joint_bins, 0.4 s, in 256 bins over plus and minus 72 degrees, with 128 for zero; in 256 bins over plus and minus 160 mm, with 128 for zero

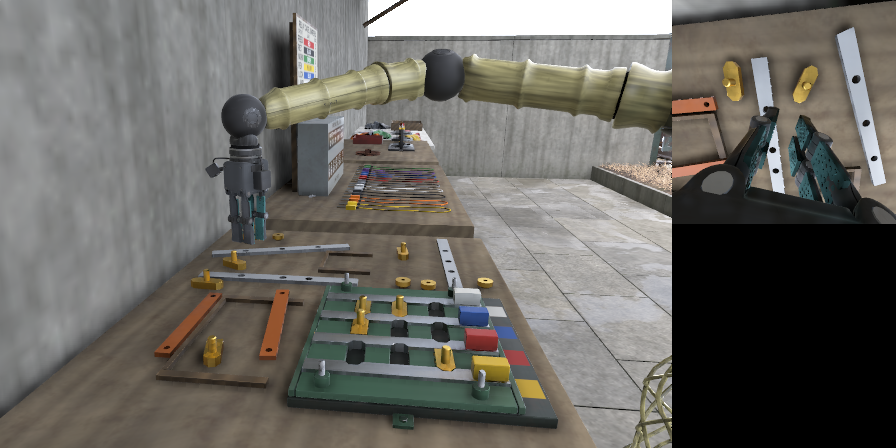R joints 100 35 67 63 106 78 61, 957 -325 92, 0 1 -100, -59 -81 -1, 25. Torso joints 647. Base. Camera 907 664 373, -13 -96 -26, -99 13 1

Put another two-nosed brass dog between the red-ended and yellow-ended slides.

124 125 127 114 130 127 129 58 128 128 128 128
